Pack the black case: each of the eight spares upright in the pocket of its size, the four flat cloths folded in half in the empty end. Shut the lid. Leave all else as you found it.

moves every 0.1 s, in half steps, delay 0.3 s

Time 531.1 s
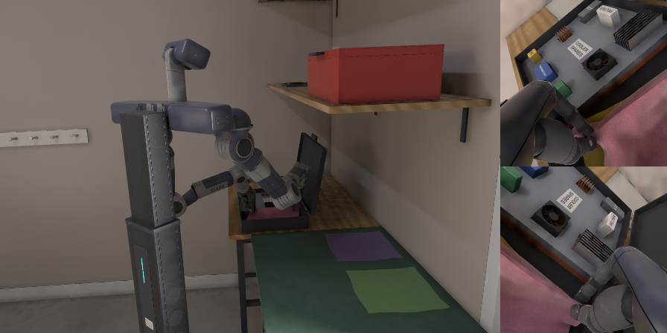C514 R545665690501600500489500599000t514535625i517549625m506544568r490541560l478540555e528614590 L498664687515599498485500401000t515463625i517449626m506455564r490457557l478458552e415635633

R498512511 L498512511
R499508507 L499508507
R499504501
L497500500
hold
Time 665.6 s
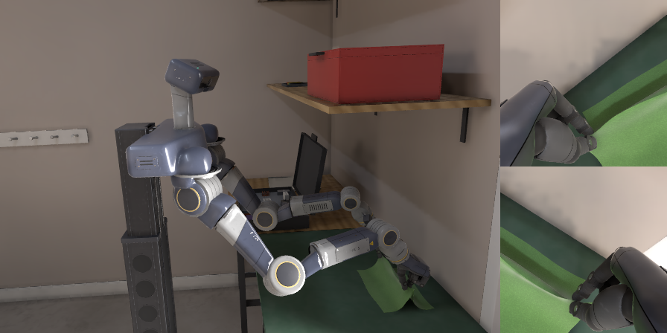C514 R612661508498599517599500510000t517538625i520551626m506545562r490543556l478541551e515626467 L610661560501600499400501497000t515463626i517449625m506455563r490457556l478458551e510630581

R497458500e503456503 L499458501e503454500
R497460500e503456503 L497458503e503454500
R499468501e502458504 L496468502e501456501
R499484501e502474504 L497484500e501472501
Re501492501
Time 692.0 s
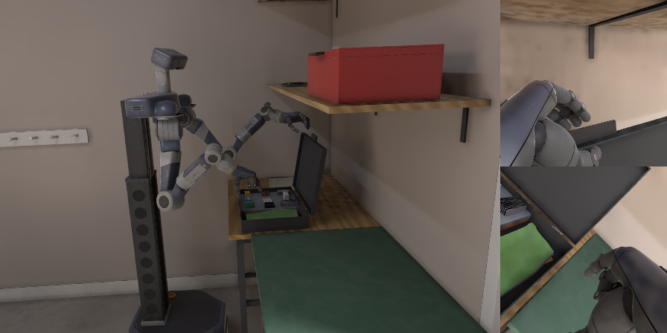C514 R495627641516599506594483530054t515499624i515594625m506543574r490540566l479539559e410634643 L563575728533561428412548501036t515478624i521427625m504426625r488425622l472423609e467610757

L526512492492486515500
L512514492491484516500
L504514496492484515500
L500514497494488513500
L499512499496492510500
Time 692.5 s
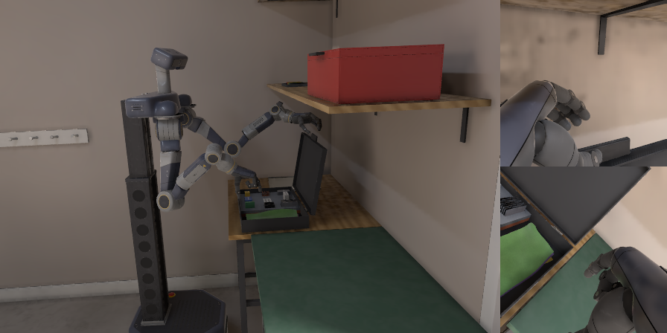C514 R495627641516599506594483530054t515499624i515594625m506543574r490540566l479539559e410634643 L576577725533561428409541493039t515480625i521426625m504425626r488425622l472423609e473603755

L497508500497496506500
L499502501499498501500
hold
hold
hold
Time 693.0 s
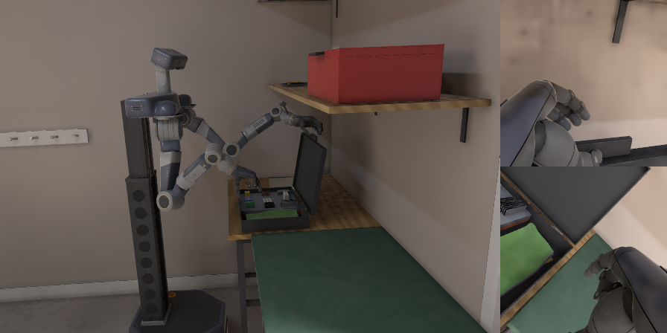C514 R495627641516599506594483530054t515499624i515594625m506543574r490540566l479539559e410634643 L577580724533561428406531482039t515480625i521426625m504425626r488425622l472423609e472604753

hold
L496498502
hold
L496498502
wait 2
L497502500499498501500t500496500i500503500m500503500r500503500l500502500
L496506499497496506500t500494500i500505500m500506500r500505500l500510500
L494508497497494506500t500494500i500505500r500505500l500505500
L494508497497494506500t500494500i500505500m500506500r500505500l500505500
L496508496497494506500i500505500m500505500r500505500l500503500
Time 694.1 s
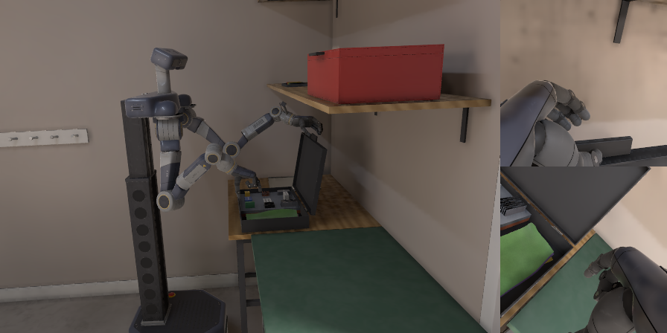C514 R495627641516599506594483530054t515499624i515594625m506543574r490540566l479539559e410634643 L577580724534561429406530482038t515479625i521426625m504426626r488426622l472424609e472604752

L496506496497494506500t500495498i500503499m500502499r500504500
L493504499t501483495i500509498m500505498
L492500500t500495498i500503499m500502499
L486498501t501489497i500507499m500504499r500503500l500503500
L483496501500502497500t502482493i500509497m500505498r500505500l500505500
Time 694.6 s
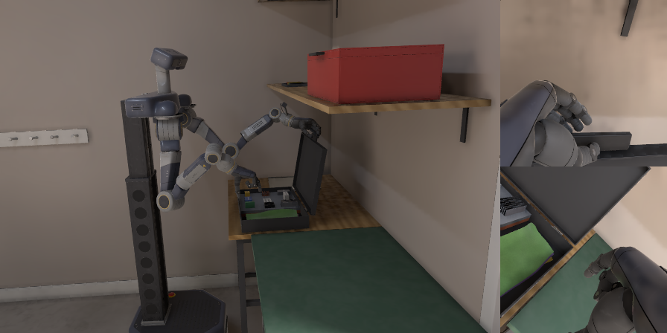C514 R495627641516599506594483530054t515499624i515594625m506543574r490540566l479539559e410634643 L576583723534561429406524476022t515471624i521434625m504434626r488434622l472432609e471605751

L479496500501502496500t499508502i500497501m500499501r499500500l501500500
L473494500503502497500t498514504r500498500l500498500
L467494497503502497500t498516504i500496501m500496502l500497500
L464496497503502494500t499507502i500498501
L462496498503502494500t500501500
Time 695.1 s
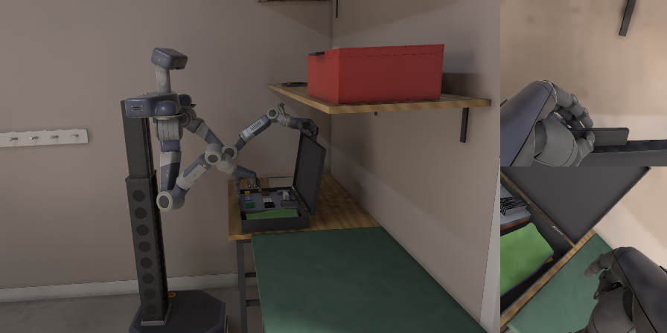C514 R495627641516599506594483530054t515499624i515594625m506543574r490540566l479539559e410634643 L573583722535561429406525476005t516459621i521439624m504439624r488438622l472436609e469607751

L460496496503502494500t501498500
L456498495503502494500m500501500
L452498497504502493500i500502500
L449498497504500493500
L446500497504500493500i500502499
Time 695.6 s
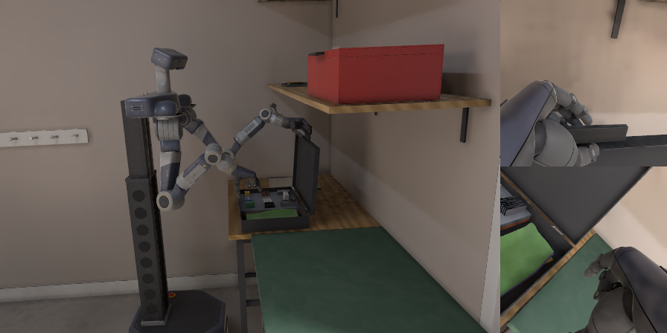C514 R495627641516599506594483530054t515499624i515594625m506543574r490540566l479539559e410634643 L564581722537561430407530478023t515472625i521433626m504435626r488435622l472433609e464613751

L443504497505502494500i500502499
L442506496507502493500i500502499
L440508494505500491500i500501500
L440510494505500491500
L437512495505500491500
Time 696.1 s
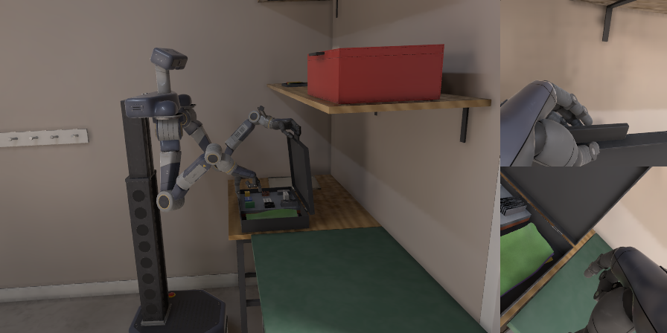C514 R495627640516599506594483530054t515499624i515594625m506543574r490540566l479539559e410634643 L550582721540562432409537480020t515471625i521435625m504436626r488435622l472433609e455620751

L435516495507500490500
L436520496508502488500
L436522496509504487500
L437522495511504485500i500499500
L440526494511502485500
